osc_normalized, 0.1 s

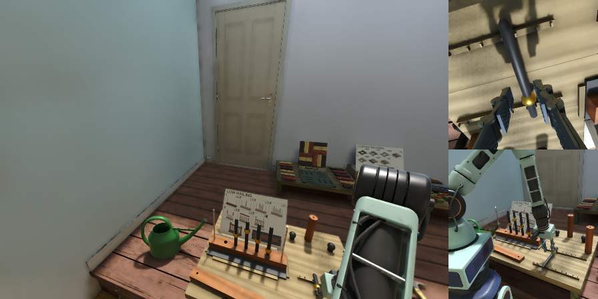R 328 -328 287, 28 -12 -95, 41 91 0, 36. Base. Camera 12 124 1066, 93 -11 -34, -12 -99 0

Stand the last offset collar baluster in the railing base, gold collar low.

[-0.001, 0.000, -0.050, 0.000, 0.000, 0.000, 0.48, 0.000, 0.000, 0.000]
